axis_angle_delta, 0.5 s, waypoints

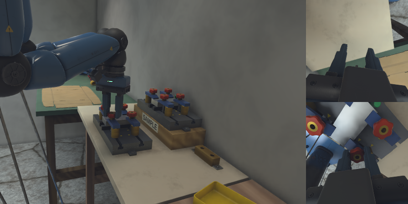R 344 -49 811, 0 0 -100, 76 -65 0, 30. L 398 266 820, 0 0 -100, -86 52 0, 40. Base. Camera 141 -702 1046, 45 85 -27, 89 -45 8

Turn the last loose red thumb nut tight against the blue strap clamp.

right position: -0.1 0.0 0.0; rotation: 0.00 0.01 -1.00 67.8; gripper: 0.0
left position: 0.0 0.0 0.0
base: 0.0 0.0 0.0
